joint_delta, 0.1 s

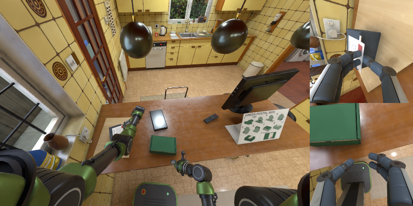R joints 0 -40 130 43 -71 74, 310 -149 124, 43 0 -90, 0 -100 0, 33, tips 0 -26 145, 12 25 147, -12 25 147. L joints -6 32 45 -17 -88 124, 567 308 92, -38 78 -50, 22 -45 -87, 0, tips 0 8 145, 12 -8 146, -12 -8 147. Torso joints 763. Base. Camera 112 5 939, 68 4 -74, 6 -100 0

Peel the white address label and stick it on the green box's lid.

R500500500500500500499t500500500i500501501m500500500 L500500500501501500501t500492496i500505497m500508496 B500500500
